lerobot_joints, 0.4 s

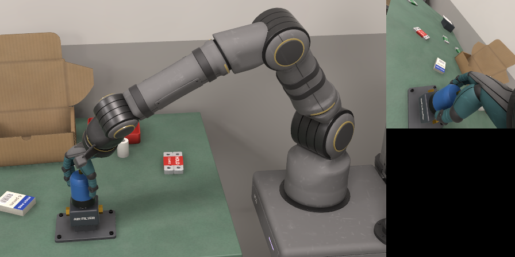R joints -36 26 -26 95 -28 49 82, 545 38 99, -1 2 -100, 62 -79 -2, 51, tips 13 7 104, 20 71 106, 5 71 106. Torso joints 562. Base. Camera 461 1104 808, -11 -87 -48, -99 12 1
{"j1.pos": -35.9, "j2.pos": 26.1, "j3.pos": -26.2, "j4.pos": 94.7, "j5.pos": -28.3, "j6.pos": 49.0, "j7.pos": 82.1, "grip.pos": 63, "thumb_x.pos": 13.1, "thumb_y.pos": 7.3, "thumb_z.pos": 104.5, "index_x.pos": 19.8, "index_y.pos": 70.7, "index_z.pos": 105.5, "middle_x.pos": 5.5, "middle_y.pos": 71.0, "middle_z.pos": 105.6, "t1.pos": 562.3, "forward.pos": 0.0, "left.pos": 0.0, "turn_left.pos": 0.0}

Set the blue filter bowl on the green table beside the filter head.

{"j1.pos": -30.4, "j2.pos": 52.0, "j3.pos": -30.2, "j4.pos": 55.0, "j5.pos": -9.2, "j6.pos": 94.9, "j7.pos": 116.9, "grip.pos": 63, "thumb_x.pos": 13.1, "thumb_y.pos": 7.0, "thumb_z.pos": 104.3, "index_x.pos": 19.6, "index_y.pos": 70.8, "index_z.pos": 105.5, "middle_x.pos": 5.5, "middle_y.pos": 70.8, "middle_z.pos": 105.5, "t1.pos": 562.3, "forward.pos": 0.0, "left.pos": 0.0, "turn_left.pos": 0.0}
